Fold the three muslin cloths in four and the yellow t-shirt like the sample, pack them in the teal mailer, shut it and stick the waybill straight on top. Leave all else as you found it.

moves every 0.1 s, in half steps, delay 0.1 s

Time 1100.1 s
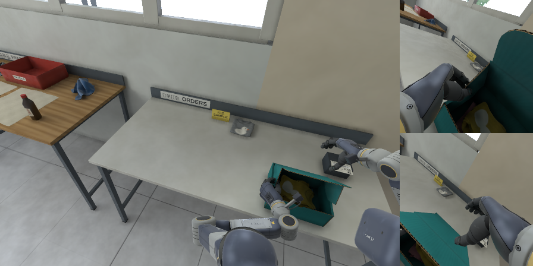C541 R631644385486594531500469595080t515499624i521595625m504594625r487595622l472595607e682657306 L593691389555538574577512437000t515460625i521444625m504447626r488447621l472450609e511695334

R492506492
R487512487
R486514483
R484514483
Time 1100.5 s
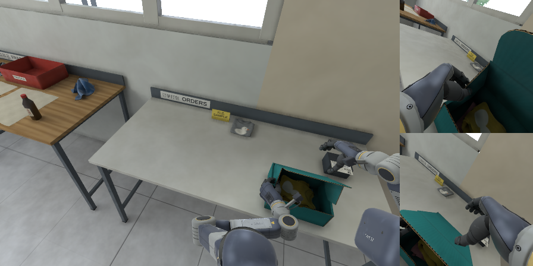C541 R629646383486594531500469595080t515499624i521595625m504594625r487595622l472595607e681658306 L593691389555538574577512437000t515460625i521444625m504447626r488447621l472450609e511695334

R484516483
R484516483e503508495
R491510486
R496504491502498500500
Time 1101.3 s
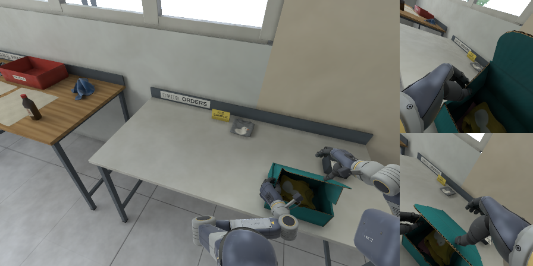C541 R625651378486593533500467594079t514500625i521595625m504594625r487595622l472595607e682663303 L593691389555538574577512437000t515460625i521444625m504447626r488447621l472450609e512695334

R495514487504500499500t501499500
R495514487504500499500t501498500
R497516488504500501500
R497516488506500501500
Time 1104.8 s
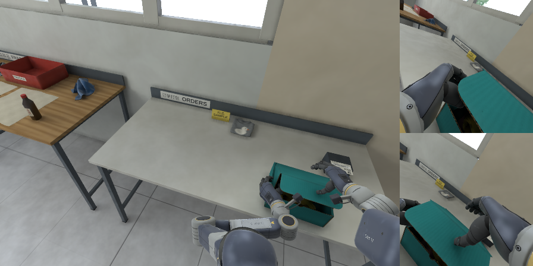C541 R624666374486588546500453588082t516498624i521595625m504594625r487595622l472595607e681682289 L593691389556538574576512437029t515476624i521431625m504432625r488431621l472432609e511695334

hold
hold
Rt498502500
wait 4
Rt498501501
Rt498500501
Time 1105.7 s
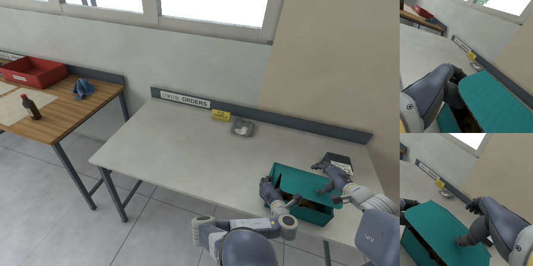C541 R624666374486588546500453588079t515500624i521595625m504594625r487595622l472595607e681682289 L593691389556538574576512437030t515476625i521431625m504431625r488430622l473428609e511695334

hold
hold
hold
L496498491e497508488
Rt499501499 L492496481e495516477
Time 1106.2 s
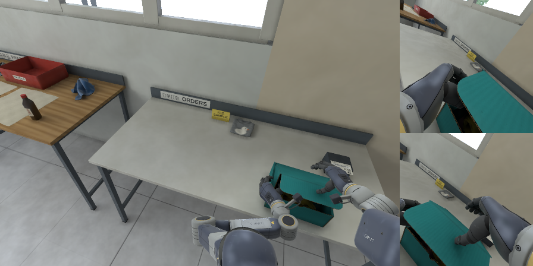C541 R624666374486588546500453588080t515499625i521595625m504594625r487595622l472595607e681682289 L593691388556538574576512437030t515476625i521431625m504431625r488430622l473428609e511696333

L486496474e493520467
L481494469e487516470
Rt499500500 L478494472e482506482
Rt499500500 L473492481502502502500e476498491
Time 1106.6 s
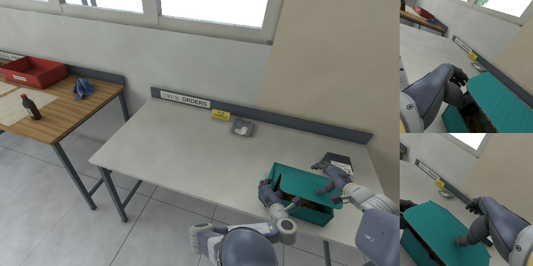C541 R625666374486588546500453588080t515500624i521595625m504594625r487595622l472595607e681682289 L589690383556538574576512436030t515476625i521431625m504431625r488430622l473428609e508699327

L471490496503504503500e462488496
L464490506501506504500e450478497
L457490511501508506500e439470495
L454488514501510506500e433466494
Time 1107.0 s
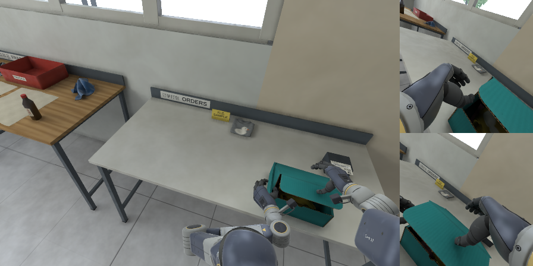C541 R625666374486588546500453588081t515499624i521595625m504594625r487595622l472595607e681682289 L584689382557538573574514435030t515476625i521431625m504431625r488430622l473428609e501696326

L458488513499510506500e437464493
L463488510500510508500e445464494
L472486510502512510500e450460497
L479486509502514510500e454456498
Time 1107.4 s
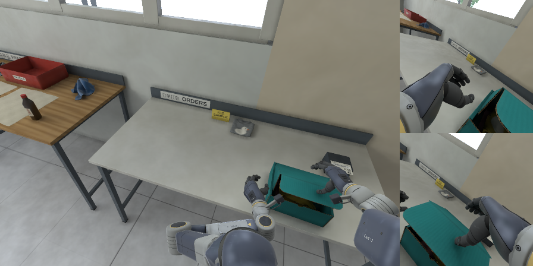C541 R624666374486588546500453588081t515499624i521595625m504594625r487595622l472595607e681682289 L574686385560541569568518429030t515476625i521431625m504431625r488430622l473428609e488688325

R500500500 L483486508503516512500
L484486510503516512500
L484484512503516512500
Rt500501501 L486482511503516512500
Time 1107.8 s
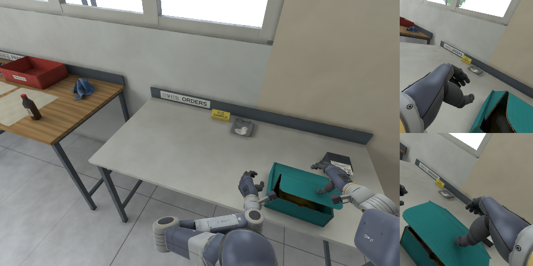C541 R624666374486588546500453588081t515499624i521595625m504594625r487595622l472595607e681682289 L571684387564545562558525422030t515476625i521431625m504431625r488430622l473428609e478678324

L488482513503516512500
Rt500502501 L490482512503516512500
L493482514503516512500
L495482513503514512500
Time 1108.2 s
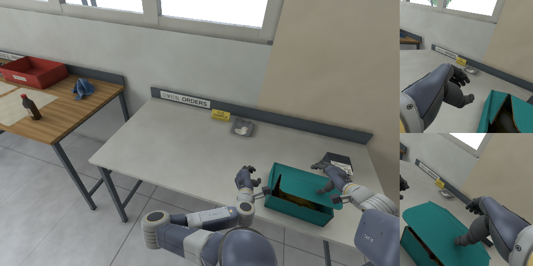C541 R624666375486588546500453588081t515499625i521595625m504594625r487595622l472595607e681682289 L568680390567550555545531416030t515476625i521431625m504431625r488430622l473428609e470667323

L499484513502514510500e486448509
L500486510502512508500
L502488508502510508500
Rt500502500 L501490504501506506500
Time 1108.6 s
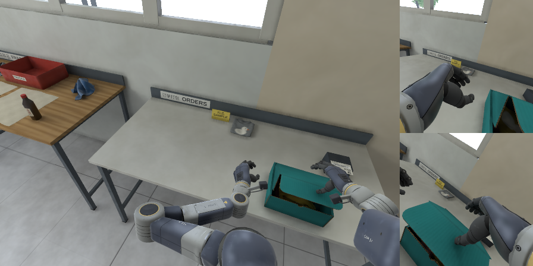C541 R624666375486588546500453588080t515499625i521595625m504594625r487595622l472595607e681682289 L568677393568555548533536412030t515476625i521431625m504431625r488430622l473428609e466655325

hold
Rt500501499
hold
hold
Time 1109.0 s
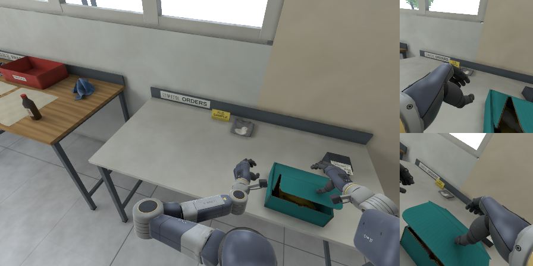C541 R624666375486588546500453588079t515500625i521595625m504594625r487595622l472595607e681682289 L568676394568556547530537412030t515476625i521431625m504431625r488430622l473428609e466653325

hold
L502496502500504502500t500493500i500505500m500505500r499505500l500505500
L503494505503508503500
L504492507503512505500i500505500r500505500l500505500
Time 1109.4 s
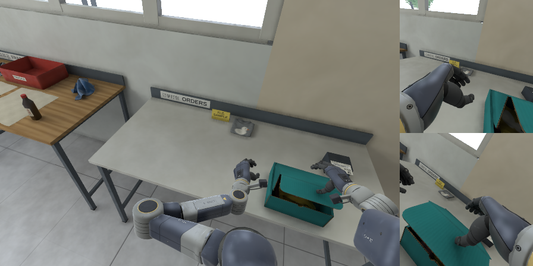C541 R624666375486588546500453588080t515500624i521595625m504594625r487595622l472595607e681682289 L568676394569557546528537412025t515473625i521433626m504433625r487433622l473430609e466652325

Rt500500501 L503492512504516509500t500495500i500505500m500505500r500505500l500505500
L503490516505518511500t500495500i500505500m500505500r500505500l500505500
L505488515505520511500t500495500i500505500m500505500r500505500l500505500
L505488515505522511500t500495500i500506500m500505500r500505500l500505500
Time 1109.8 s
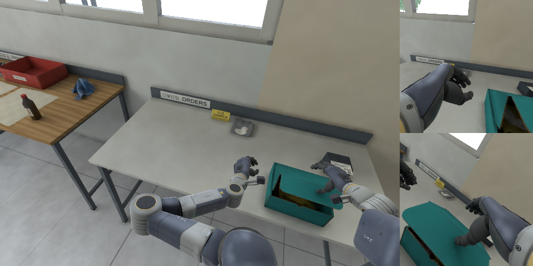C541 R624666375486588546500453588080t515500625i521595625m504594625r487595622l472595607e681682289 L569674397570560539514541410012t515467625i521439626m504439625r487439622l473437609e465643326

L506490517505522511500t500498499i500501500m501500500r500504500l500504500
L506490517505522513500t500494498i500503499m500502500
L506490517505522513500t500499500i500501500m500502500
L508492517506522511500t500496499i500504499m500502499
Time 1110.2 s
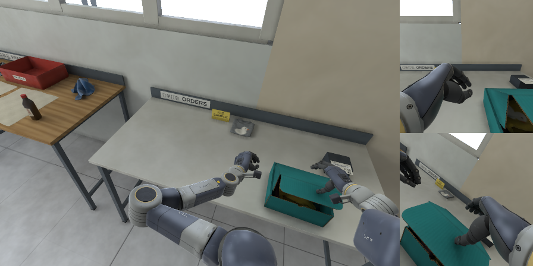C541 R624666375486588546500453588080t515499625i521595625m504594625r487595622l472595607e681682289 L570673400570565530497544410006t515463624i521443625m504441625r487443622l473441609e466636327

L508492517506522511500t500493498i500505499m500502499
L506492517505522513500t500501500i500501500m500501500
L506494517505522513500i500498501
L508494517505522511500
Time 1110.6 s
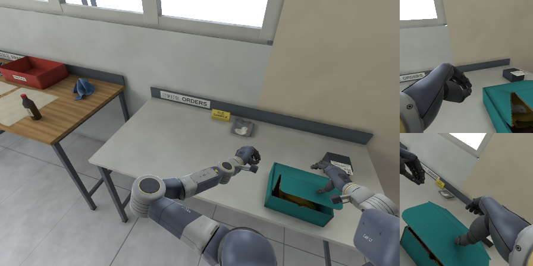C541 R624666375486588546500453588080t515499625i521595625m504594625r487595622l472595607e681682289 L572671405567571520475547415000t515459623i521446625m504444625r487443622l473441609e469627331

Rt500500499 L508496517505522511500t500502501
L508496517505522513500
L508498517505522513500
L510496516505522513500e520496524
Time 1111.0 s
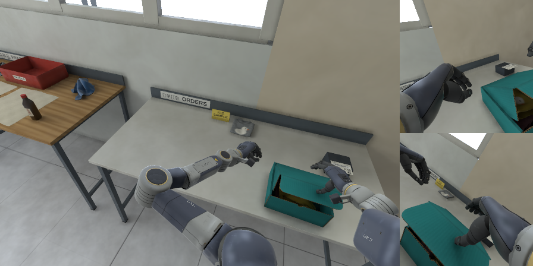C541 R624666375486588546500453588081t515499624i521595625m504594625r487595622l472595607e681682289 L573671409563577512457547423003t515462624i521444626m504444625r487443622l473441609e473622335

L512498516506522511500e520506526
L516500515505522511500e522506528
L518500515505522513500e527506531
Rt500500501 L523500513505522513500e529506530
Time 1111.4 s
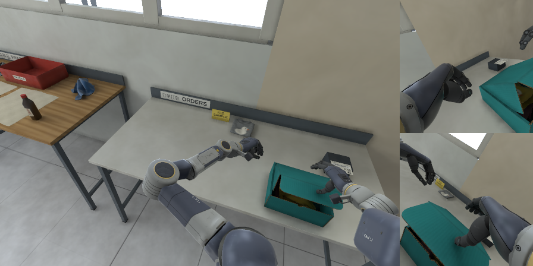C541 R624666375486588546500453588080t515499624i521595625m504594625r487595622l472595607e681682289 L576671412557582504440544433003t515462624i521444626m504444625r487444622l473441609e478623341

L525502513505520511500e532512532
L529502510505520511500e536508533
Rt500501500 L531502510507522513500e540504534
L533502509507522513500
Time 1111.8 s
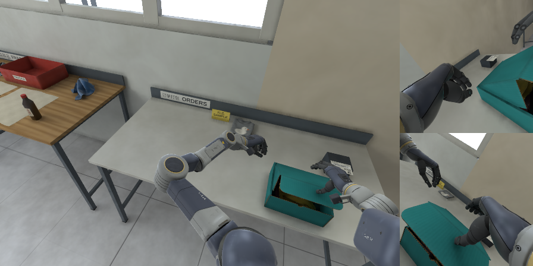C541 R624666375486588546500453588081t515499625i521595625m504594625r487595622l472595607e681682289 L581672415549587499426540446003t515462624i521444626m504444625r487444622l473441609e486624348

L535504509505522513500
L536506506505522513500
L536506506505522511500
Rt499500500 L536506506505522511500
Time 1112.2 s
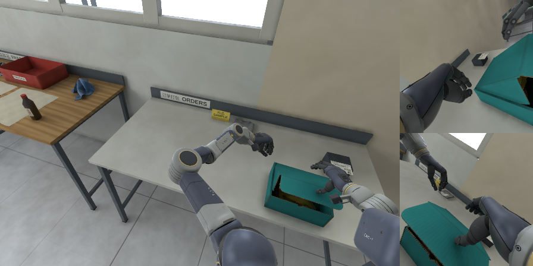C541 R624666375486588546500453588080t515499624i521595625m504594625r487595622l472595607e681682289 L588673417541591495416535459003t515462624i521444626m504444625r487444622l473441609e494624353

L538506506505522513500
L540506506507522513500
L540506504506520511500
L542508503504516509500
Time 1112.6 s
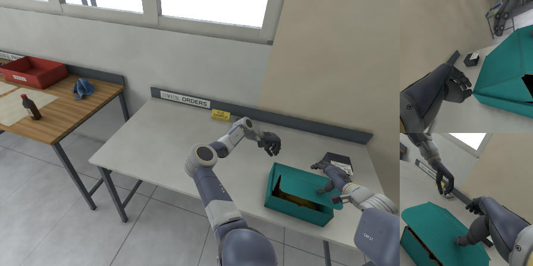C541 R624666375486588546500453588080t515499624i521595625m504594625r487595622l472595607e681682289 L596675419531595492407528475003t515462624i521444626m504444625r487444622l473441609e507625359

L546510502502512508500
L553514501503510505500
L557516500503508505500
L559518497503508505500
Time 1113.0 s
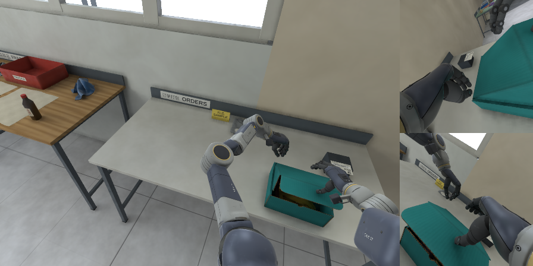C541 R624666375486588546500453588080t515499624i521595625m504594625r487595622l472595607e681682289 L607678419524597492404523487003t515462624i521444626m504444625r487444622l473441609e524628363

L561520497503508505500
L556524496503508503500
L550526493501508504500
L537530492501508504500
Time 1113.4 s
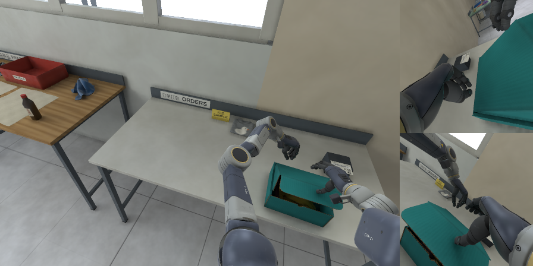C541 R624666375486588546500453588080t515500624i521595625m504594625r487595622l472595607e681682289 L619683419520598492402520492003t515462624i521444626m504444625r487443622l473441609e536632364

L526532490503506503500
Rt498500500 L516536488
L508536488
L504532489
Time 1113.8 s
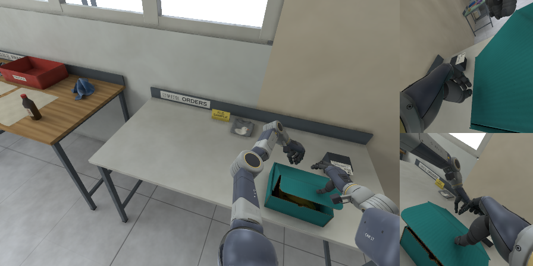C541 R625666375486588546500453588080t515500624i521595625m504594625r487595622l472595607e681682289 L625690418517598492402517497003t515462624i521444626m504444625r487444622l473441609e545637363

L500522492
Rt499499500 L500510492
hold
hold
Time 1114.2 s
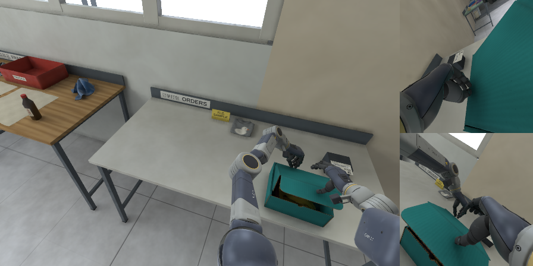C541 R624666375486587546500453588080t514500625i521595625m504594625r487595622l472595607e681682289 L626695417518598492402518497001t514461624i521444626m504444625r487444622l473441609e544639363

R499500494 Lt502503501
R496500491
R493502485t500499500
R492502481 Lt503503501
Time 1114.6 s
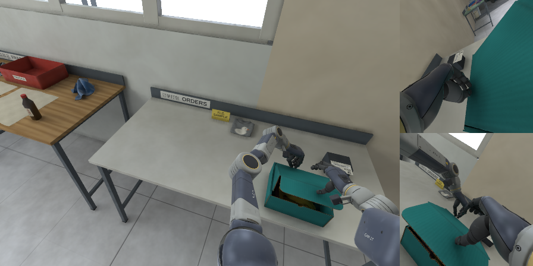C541 R624666374486587546500453588080t514500625i521595625m504594625r487595622l472595607e681682289 L626695417518598492402517497001t514461624i521444626m504444625r487444622l473441609e544639363

R491502479 Lt503504501
R489502480t501499500
R492502483
R495502489 Lt504504501
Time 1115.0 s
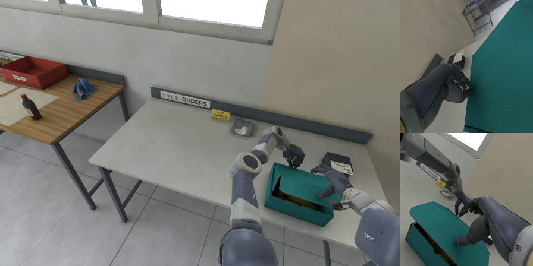C541 R622667369486587547500453588080t514499625i521595625m504594625r487595622l472595607e680684287 L626695417518598492402517497002t514461624i521444626m504444625r487444622l473441609e544639363

R497508495t501499499
R498512498 L499504494t504504502
R498512500
R500512500 L499504494
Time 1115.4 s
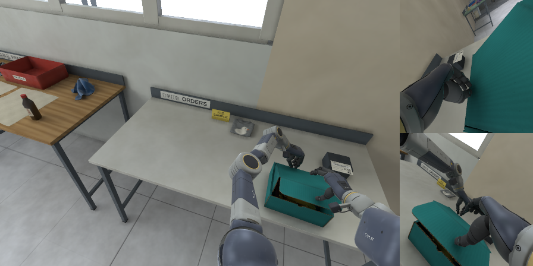C541 R622669369486587547500453588081t515498624i521595625m504594625r487595622l472595607e679686286 L626695417518598492402518497002t515462624i521444626m504444625r487444622l473441609e544639363

R500514500t500501500 Lt503504501
R500514500
R500514502t500501501 Lt503505501
R500514502e500506492
